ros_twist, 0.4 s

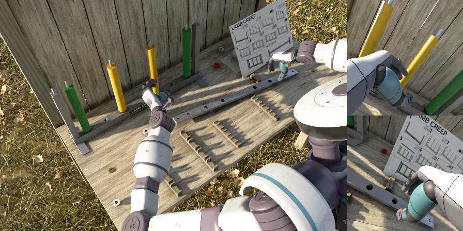R 669 -528 82, 0 5 -100, 99 -15 -1, 54, tips 22 21 153, 33 95 155, 9 95 155. L 871 59 187, 48 -79 -38, -88 -46 -14, 55, tips 22 -21 153, 33 -96 155, 9 -96 154. Base. Camera -29 574 1326, 51 -33 -80, -58 -82 -4

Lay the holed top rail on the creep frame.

right_twist: {linear: {x: 0.002, y: -0.001, z: -0.020}, angular: {x: 0.00, y: 0.00, z: 0.00}}
right_gripper: {position: 0.054}
right_thumb: {thumb_x: 0.000, thumb_y: 0.000, thumb_z: 0.000}
right_index: {index_x: 0.000, index_y: 0.000, index_z: 0.000}
right_middle: {middle_x: 0.000, middle_y: 0.000, middle_z: 0.000}
left_twist: {linear: {x: -0.090, y: -0.086, z: -0.045}, angular: {x: 0.81, y: 0.22, z: -0.32}}
left_gripper: {position: 0.054}
left_thumb: {thumb_x: 0.000, thumb_y: 0.000, thumb_z: 0.000}
left_index: {index_x: 0.000, index_y: 0.000, index_z: 0.000}
left_middle: {middle_x: 0.000, middle_y: 0.000, middle_z: 0.000}
cmd_vel: {linear: {x: 0.000, y: 0.000}, angular: {z: 0.000}}
